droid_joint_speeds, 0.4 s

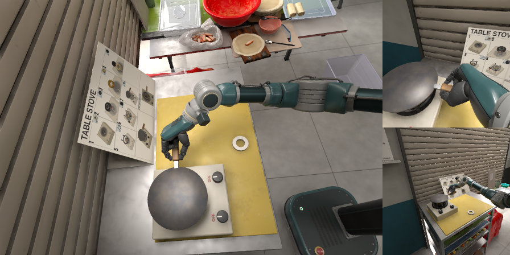R joints 49 41 -20 64 71 -60 12, 716 -314 1002, 15 55 -82, 99 -15 9, 7, tips 16 32 123, 15 63 124, 6 45 63, -10 43 56, -22 42 50. Torso joints 726. Base. Camera 638 -76 1622, 1 -47 -88, -97 19 -12

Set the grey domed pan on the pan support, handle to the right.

[0.00, 0.00, -0.02, -0.01, -0.02, 0.00, 0.00, 1.00, -0.008, -0.056, 0.031, -0.011, 0.052, 0.029, 0.000, 0.000, 0.000, 0.000, 0.000, 0.000, 0.000, 0.000, 0.000, 0.000, 0.000, 0.000, 0.000]
